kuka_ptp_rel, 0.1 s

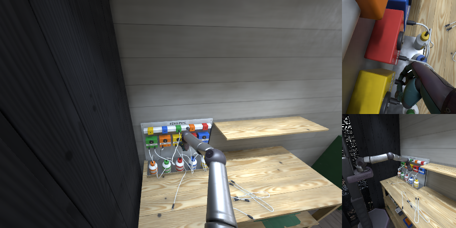R joints 20 83 48 39 -58 51 125, 822 -54 231, 51 53 -68, -8 -76 -64, 0, tips 15 36 105, 18 58 108, 6 45 63, -10 43 56, -22 41 51. Torso joints 914. Base. Camera 31 141 1008, 87 -11 -47, -13 -99 0

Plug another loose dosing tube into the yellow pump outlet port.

PTP_REL {A1 1.70, A2 -0.72, A3 0.03, A4 3.29, A5 -0.65, A6 -3.22, A7 -0.76}
GRIP(0.0)
SET_thumb({thumb_x -0.6, thumb_y -2.2, thumb_z 2.5})
SET_index({index_x -0.5, index_y 2.2, index_z 2.5})
